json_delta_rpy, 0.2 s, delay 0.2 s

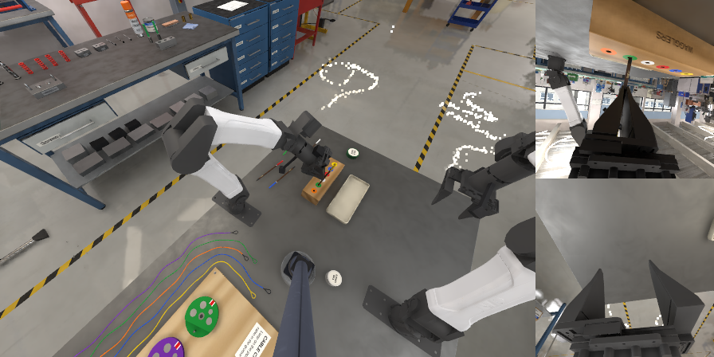R 398 -295 115, -3 4 -100, 4 100 4, 75. L 294 82 98, 17 -83 -54, 98 19 3, 5. Camera -103 40 632, 45 31 -84, 57 -82 0

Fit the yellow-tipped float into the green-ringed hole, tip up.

{"left": {"position": {"x": -0.9, "y": 3.1, "z": -4.9}, "rotation": {"roll": -3.7, "pitch": -0.9, "yaw": -0.3}, "grip": 0.00}}
